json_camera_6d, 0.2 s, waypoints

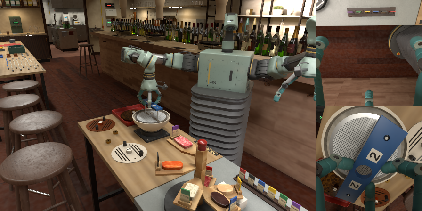R -46 0 1225, 0 93 37, -84 20 -51, 45, tips 0 -36 136, 23 16 134, -23 16 133. L 481 -11 756, 0 93 37, -89 -17 42, 142, tips 0 82 147, 71 -41 147, -71 -41 147. Base. Camera 1411, 0 -93 -37
{"right": {"position": [-0.046, 0.000, 1.225], "rotation": [0.549, 0.312, -0.776, -0.836, 0.204, -0.510], "gripper": 0.045, "thumb": [0.000, -0.036, 0.136], "index": [0.023, 0.016, 0.134], "middle": [-0.023, 0.016, 0.133]}, "left": {"position": [0.481, -0.011, 0.756], "rotation": [-0.459, 0.331, -0.824, -0.888, -0.175, 0.425], "gripper": 0.142, "thumb": [0.000, 0.082, 0.147], "index": [0.071, -0.041, 0.147], "middle": [-0.071, -0.041, 0.147]}, "base": [0.000, 0.000, 0.000]}

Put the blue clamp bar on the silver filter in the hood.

{"right": {"position": [-0.046, 0.007, 1.227], "rotation": [0.549, 0.312, -0.776, -0.836, 0.204, -0.509], "gripper": 0.030, "thumb": [0.000, -0.027, 0.132], "index": [0.022, 0.009, 0.132], "middle": [-0.022, 0.009, 0.131]}, "left": {"position": [0.481, -0.011, 0.756], "rotation": [-0.459, 0.331, -0.824, -0.888, -0.175, 0.425], "gripper": 0.142, "thumb": [0.000, 0.082, 0.147], "index": [0.071, -0.041, 0.147], "middle": [-0.071, -0.041, 0.147]}, "base": [0.000, 0.000, 0.000]}
